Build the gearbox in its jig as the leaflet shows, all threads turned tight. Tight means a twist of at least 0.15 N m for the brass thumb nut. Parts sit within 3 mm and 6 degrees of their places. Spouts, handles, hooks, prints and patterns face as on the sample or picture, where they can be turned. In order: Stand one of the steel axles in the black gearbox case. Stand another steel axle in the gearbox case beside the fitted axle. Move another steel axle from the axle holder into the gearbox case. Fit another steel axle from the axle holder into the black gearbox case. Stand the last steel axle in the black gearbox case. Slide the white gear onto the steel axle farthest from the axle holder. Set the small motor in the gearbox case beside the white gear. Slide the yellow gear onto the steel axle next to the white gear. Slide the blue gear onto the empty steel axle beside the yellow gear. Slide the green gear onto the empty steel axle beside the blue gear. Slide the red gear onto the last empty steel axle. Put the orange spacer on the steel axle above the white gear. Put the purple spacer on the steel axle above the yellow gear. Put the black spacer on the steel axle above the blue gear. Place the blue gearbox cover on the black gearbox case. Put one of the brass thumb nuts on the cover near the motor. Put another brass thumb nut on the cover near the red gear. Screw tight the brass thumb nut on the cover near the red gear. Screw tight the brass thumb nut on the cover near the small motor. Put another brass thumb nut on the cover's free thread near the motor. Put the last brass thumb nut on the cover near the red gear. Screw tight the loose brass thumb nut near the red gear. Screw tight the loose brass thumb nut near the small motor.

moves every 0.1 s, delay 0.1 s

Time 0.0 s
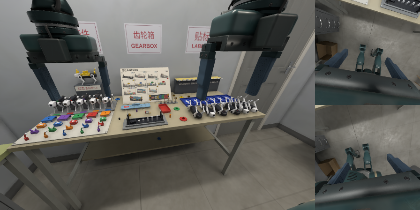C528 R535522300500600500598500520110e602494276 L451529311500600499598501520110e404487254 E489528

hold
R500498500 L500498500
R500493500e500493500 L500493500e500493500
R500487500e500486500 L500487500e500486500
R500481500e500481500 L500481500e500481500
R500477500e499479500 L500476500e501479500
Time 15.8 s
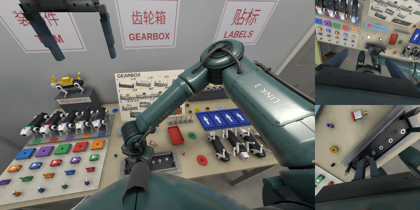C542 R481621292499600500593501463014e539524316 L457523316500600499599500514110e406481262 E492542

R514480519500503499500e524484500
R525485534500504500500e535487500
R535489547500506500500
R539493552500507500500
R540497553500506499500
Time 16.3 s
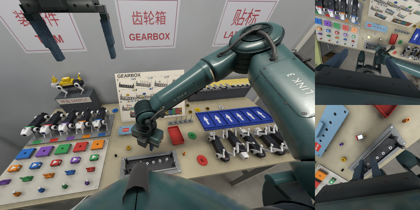C542 R494610309499600500589501455020e561517315 L457523316500600499599500514110e406481262 E492542

R539499554500506499500
R540501554500506499500
R540502553500506500500
R539503552501506500500e521508496
R536506548501506499500
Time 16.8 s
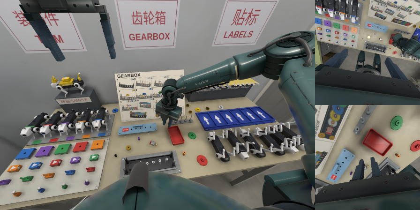C542 R513610336499600500584501446020e577521314 L457523316500600499599500514110e406481262 E492542

R531507542501505499500
R522509529500503500500
R513510518
R505507508
hold
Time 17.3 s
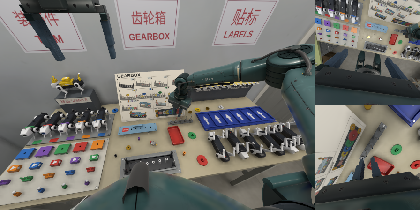C542 R527614355499600500580500440020e581527313 L457523316500600499599500514110e406481262 E492542

hold
hold
hold
R499510500500501499500
R499520500
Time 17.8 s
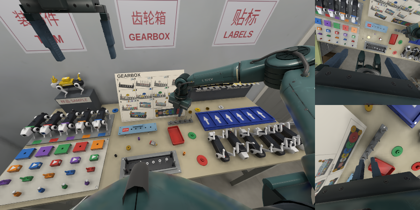C542 R527615356500600501580501440020e581527314 L457523316500600499599500514110e406481262 E492542

R499522500
R500517501
R500510500
hold
hold
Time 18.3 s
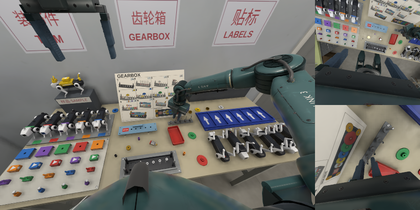C542 R527624356500600500580500440020e579532315 L457523316500600499599500514110e406481262 E492542

R500500500500500500480
hold
hold
hold
hold
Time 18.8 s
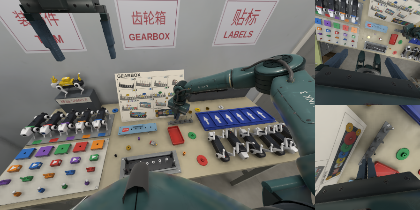C542 R527624356500600500580500440004e579533315 L457523316500600499599500514110e406481262 E492542

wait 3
R500489500
R499479498
R494477490500498500500
R487480480500496500500
R478484467500495500500
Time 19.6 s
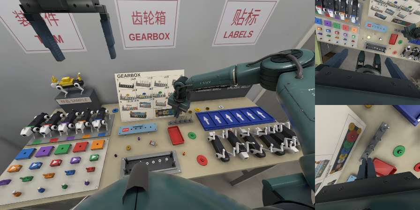C542 R526617354500600500580500440004e580529314 L457523316500600499599500514110e406481262 E492542

R470489455500495500500
R466493448500494500500
R466496447500493500500
R466498447499494501500
R465499447499494501500
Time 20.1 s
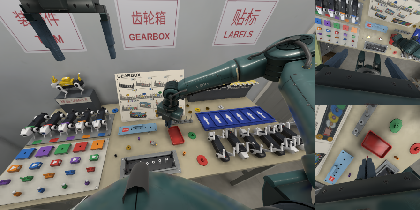C542 R509611327501600501587500451004e573521315 L457523316500600499599500514110e406481262 E492542

R465500447500494500500e465494505
R466502448500494500500e459495504
R470505453499495500500e459498502
R474508460499495501500
R482509472
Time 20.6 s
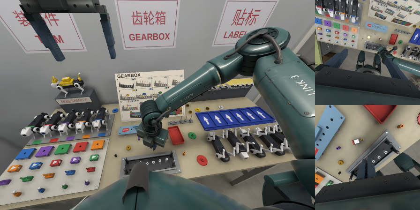C542 R493612302501600501591500459004e556519316 L457523316500600499599500514110e406481262 E492542

R490509483500498500500
R495506493
hold
hold
hold
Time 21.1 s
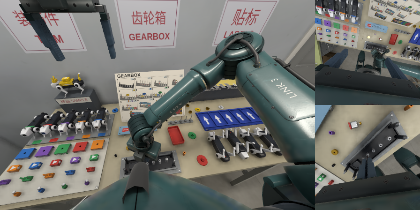C542 R487616293500600501593500463004e547521316 L457523316500600499599500514110e406481262 E492542

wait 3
R500501500
R500504499
R500506499
R500506499
R500505500
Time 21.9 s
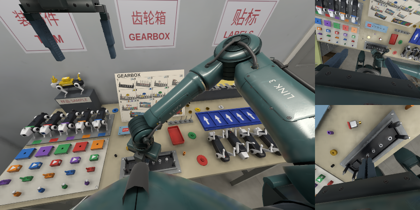C542 R487617293500600501593500462004e546522317 L457523316500600499599500514110e406481262 E492542

R500505500
R500506500
R500506500
R501506500
R501507500
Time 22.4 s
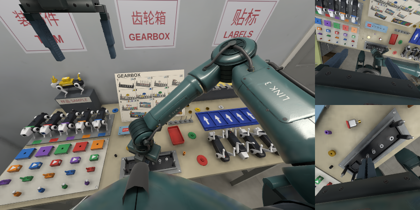C542 R487620293500600501593500462004e545524317 L457523316500600499599500514110e406481262 E492542

R500508500
R500509500
R500508500
R501506500
hold
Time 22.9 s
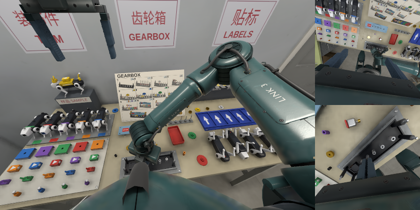C542 R487622293500600501593500463004e545526317 L457523316500600499599500514110e406481262 E492542

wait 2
R500505500
R500506500
R500507500
R501506500
R501503500
R501500500500500500510
hold
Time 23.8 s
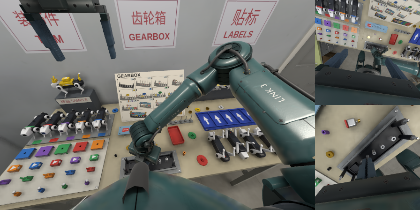C542 R487623293500600501593500463004e545526317 L457523316500600499599500514110e406481262 E492542

R500499500
hold
hold
hold
R500489501500500500506
R501478502
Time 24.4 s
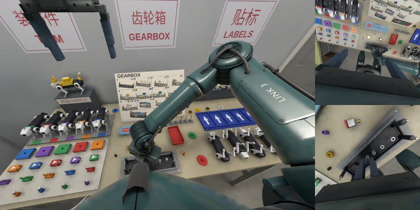C542 R488622293500600501593500463014e546525317 L457523316500600499599500514110e406481262 E492542

R507475510500502500500
R516479520499503500500
R527485535499505500500
R535490547500506500500e547494496
R540494553500506500500e546496493
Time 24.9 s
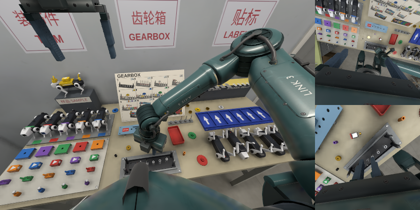C542 R496611305500600500590500457020e563519316 L457523316500600499599500514110e406481262 E492542

R541497553500506500500
R540499554500506499500
R540501553500506499500
R541502553500506499500
R540503552501506500500
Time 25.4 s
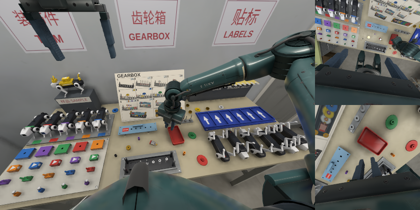C542 R518610334500600500585500447020e583522312 L457523316500600499599500514110e406481262 E492542

R537506548501506500500
R532508542500505499500e505509500
R522510530500503499500
R513510518
R506507507501501500500
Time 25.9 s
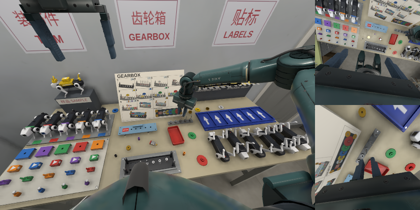C542 R534613355500600500580500440020e586527311 L457523316500600499599500514110e406481262 E492542

R501501502
hold
hold
hold
hold
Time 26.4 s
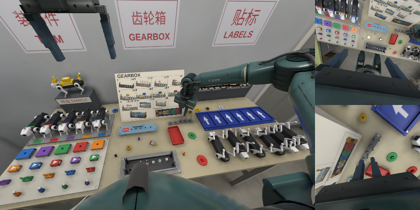C542 R535615357500600501580500439020e586528312 L457523316500600499599500514110e406482262 E492542

R499510500
R499519500
R500521500
R500517500
R500510500
